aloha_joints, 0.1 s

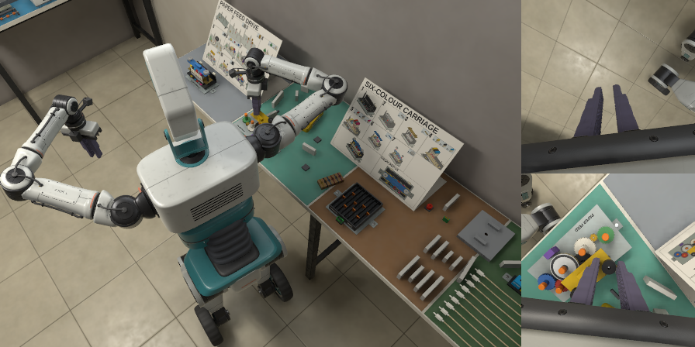R joints 101 84 -90 122 -83 98 -11, 353 -374 900, 2 2 -100, 77 -64 1, 30. L joints 117 49 -108 98 107 -90 2, 470 261 937, 0 0 -100, -69 -72 0, 19. Torso joints 273. Base. Camera -701 169 2150, 51 -26 -82, -52 -85 -6
[2.033, 0.855, -1.886, 1.706, 1.870, -1.576, 0.038, 0.14, 1.770, 1.458, -1.567, 2.121, -1.447, 1.703, -0.201, 0.23, 0.273, 0.000, 0.000, 0.000]

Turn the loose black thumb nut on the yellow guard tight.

[2.033, 0.856, -1.886, 1.705, 1.870, -1.576, 0.037, 0.14, 1.747, 1.438, -1.548, 2.110, -1.450, 1.725, -0.541, 0.23, 0.273, 0.000, 0.000, 0.000]
